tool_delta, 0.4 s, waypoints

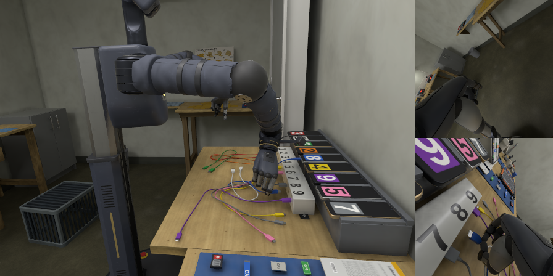R 165 412 757, -19 98 3, -16 0 -99, 0, tips 17 39 107, 19 52 108, 6 45 62, -10 43 56, -22 41 51. L 56 289 1429, -17 98 -8, 43 0 -90, 71, tips 15 12 123, 15 -104 124, 6 -43 74, -10 -40 67, -21 -39 60. Base. Camera 432, -1 28 96, 100 5 0

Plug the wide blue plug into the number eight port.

R503499499500500502501t502514492i503487491m500499500r500500500l500500501 L500500500500500500501t500500500i500498500m500500500r500500501l500500500 B500500500
